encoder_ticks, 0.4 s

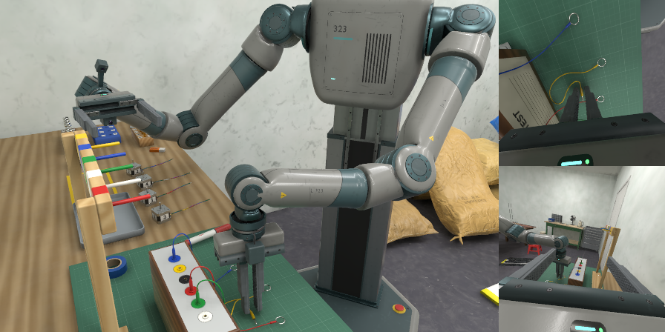R joints 16 37 26 98 -70 83 -54, 593 -401 342, 52 85 -7, 85 -52 3, 128. L joints 53 -7 -56 61 33 -99 94, 663 -76 24, 6 6 -100, -69 73 0, 15. Torso joints 774. Camera 1254 196 628, -83 -38 -41, -42 91 -1
2225,2467,2342,3159,1246,2988,1430,128,2647,1970,1413,2737,2428,926,3118,15,774

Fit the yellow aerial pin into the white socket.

2226,2467,2342,3159,1246,2988,1430,128,2646,1965,1411,2719,2425,939,3113,14,774
